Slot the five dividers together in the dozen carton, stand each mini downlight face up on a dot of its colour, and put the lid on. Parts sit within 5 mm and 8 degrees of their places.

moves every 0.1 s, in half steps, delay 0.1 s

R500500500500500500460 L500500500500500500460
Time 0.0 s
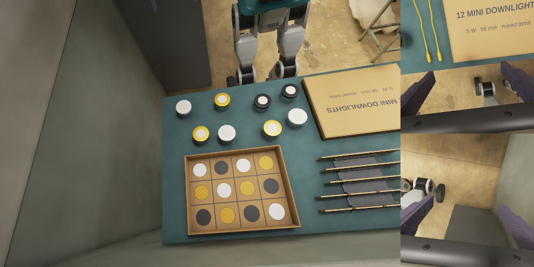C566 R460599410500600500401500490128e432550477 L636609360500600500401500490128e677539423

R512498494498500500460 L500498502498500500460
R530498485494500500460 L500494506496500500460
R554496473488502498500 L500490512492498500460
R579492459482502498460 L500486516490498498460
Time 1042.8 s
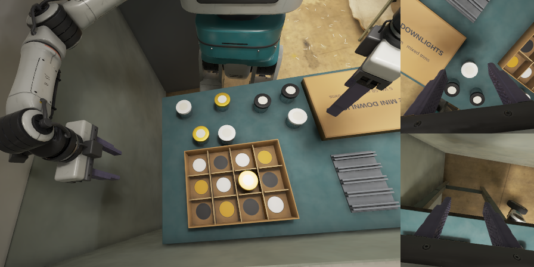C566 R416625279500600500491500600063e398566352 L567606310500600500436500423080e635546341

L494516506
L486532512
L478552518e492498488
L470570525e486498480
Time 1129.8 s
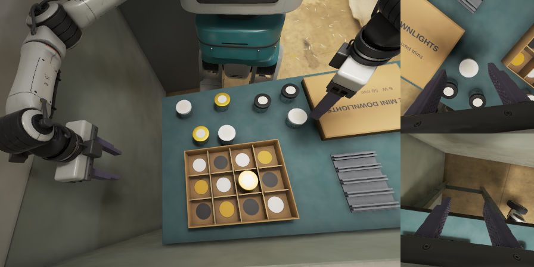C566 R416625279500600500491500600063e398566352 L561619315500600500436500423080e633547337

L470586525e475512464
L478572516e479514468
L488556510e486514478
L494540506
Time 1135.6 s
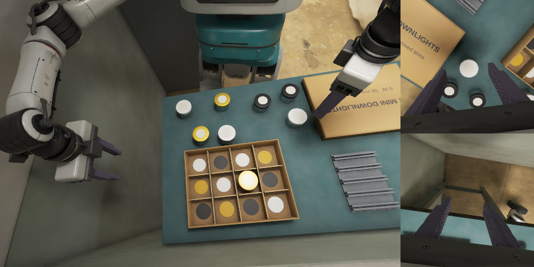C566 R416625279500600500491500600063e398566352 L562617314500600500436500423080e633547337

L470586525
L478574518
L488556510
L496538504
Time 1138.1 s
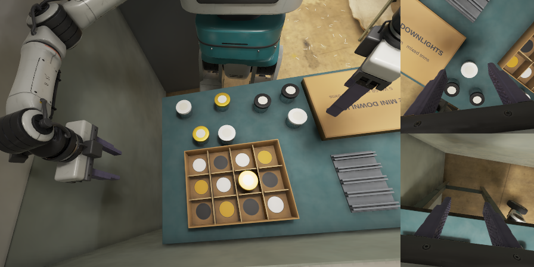C566 R416625279500600500491500600063e398566351 L566606310500600500436500423080e635546340

L486532512e494496494
L478552518e492498488
L470570525e488504480
L466586529e481506470
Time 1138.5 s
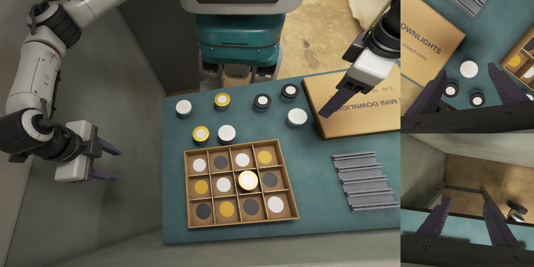C566 R416625279500600500491500600063e398566351 L563612313500600500436500423080e634546339

L466592529
L472584524
L478574516
L486556508
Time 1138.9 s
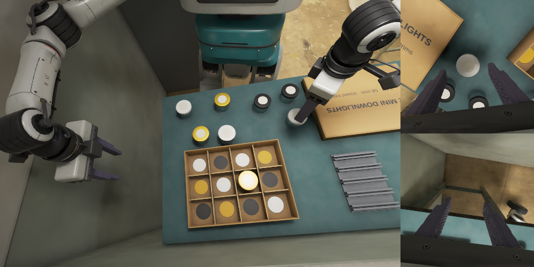C566 R416625279500600500491500600063e398566352 L557632318501600500436500423080e629548331

L494538506
L500520502
L500506500
hold
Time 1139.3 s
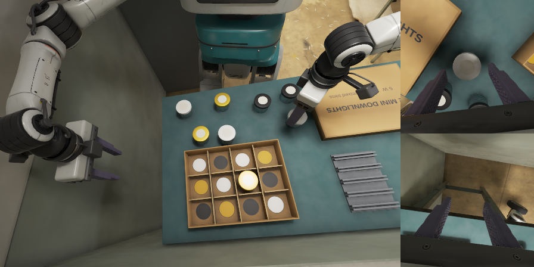C566 R416625279500600500491500600063e398566352 L555641320500600500436500423080e626551327

hold
hold
hold
L506486496
L512468492
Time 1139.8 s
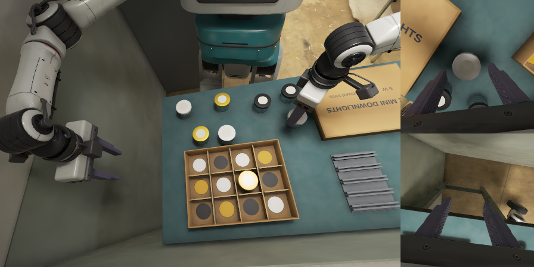C566 R416625279500600500491500600063e398566352 L555640320500600500436500423080e626551327

L518446486
L524430480
L528414476
L532406473
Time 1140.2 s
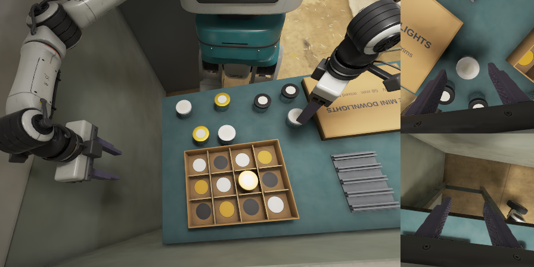C566 R416625279500600500491500600063e398566352 L559627316500600500436500423080e631550333

L530412475
L526426480
L518444484
L512464490e498484506
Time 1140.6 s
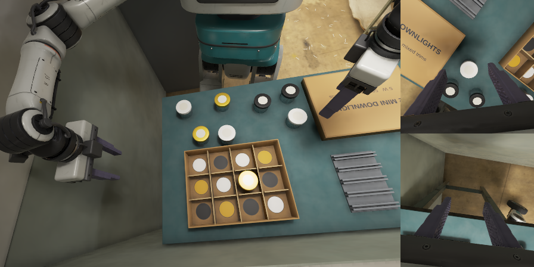C566 R416625279500600500491500600063e398566352 L565609311499600500436499423080e635548339

L506482496
hold
hold
hold
L494516504
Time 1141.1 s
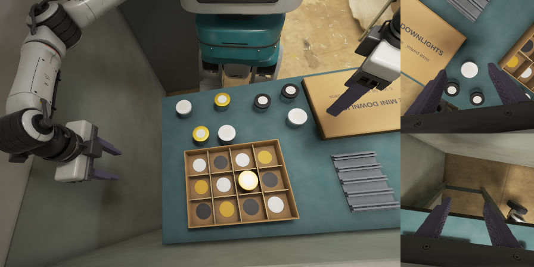C566 R416625279500600500491500600063e398566352 L566606310500600500436500423080e635546340

L486534510
L478554518
L470570525
L466584529
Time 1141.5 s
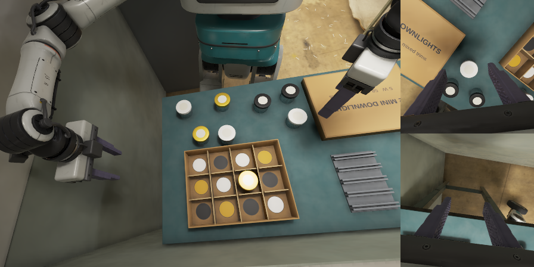C566 R416625279500600500491500600063e398566352 L564613312500600500436500423080e634547338

L466592529e473508464
L470586525e471506464
L478574518
L488556510
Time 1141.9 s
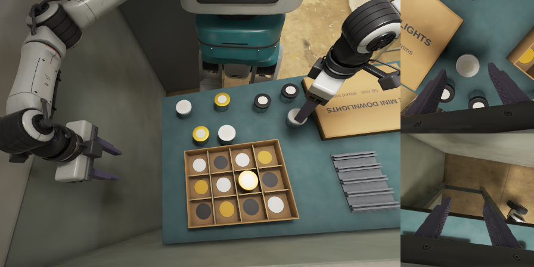C566 R416625279500600500491500600063e398566352 L557632318501600500436501423080e629548331

L496538506
L498520502
hold
hold
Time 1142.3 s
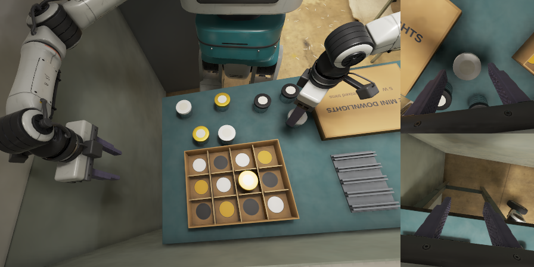C566 R416625279500600500491500600063e398566351 L555641320500600500436500423080e626551327

hold
L504484494
L510466490
L518446486
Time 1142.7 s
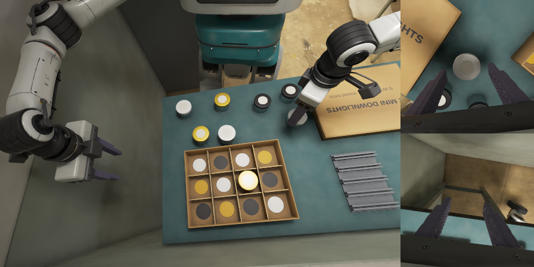C566 R416625279500600500491500600063e398566352 L555638319500600500436500423080e627551328

L524430482
L530414475e523482538
L532406473
L530412475
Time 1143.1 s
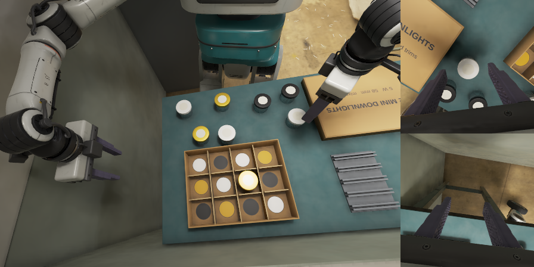C566 R416625279500600500491500600063e398566352 L561622315500600500436499423080e632549335

L526426480
L520446484
L512464490
L506482496
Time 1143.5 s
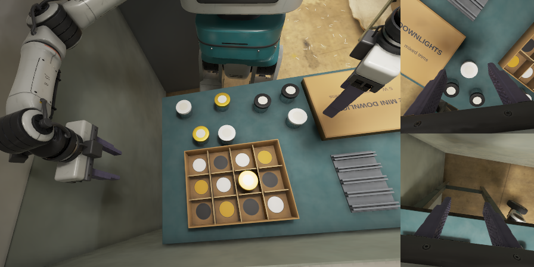C566 R416625279500600500491500600063e398566352 L566607310499600500436500423080e635547340

L502494498
hold
hold
L494516504
L486534512
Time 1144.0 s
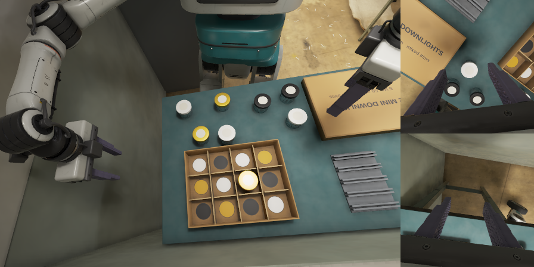C566 R416625279500600500491500600063e398566352 L566606310500600500436500423080e635547340

L476554518e492500488
L470570525e486500480
L466584529e482504472
L466592529
